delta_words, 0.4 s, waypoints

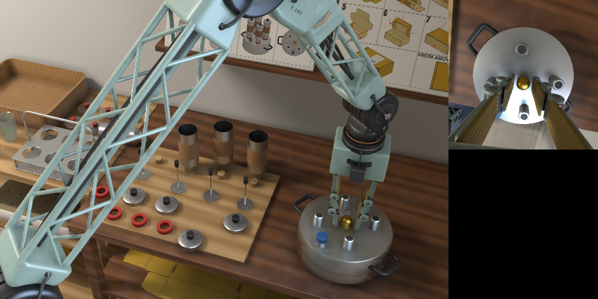R 295 1018 954, 0 100 0, 97 0 -26, 39. Camera 1145, 0 64 76, 100 0 0

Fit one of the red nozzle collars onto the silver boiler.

R left 2 up 38 away 1 tipaway 0
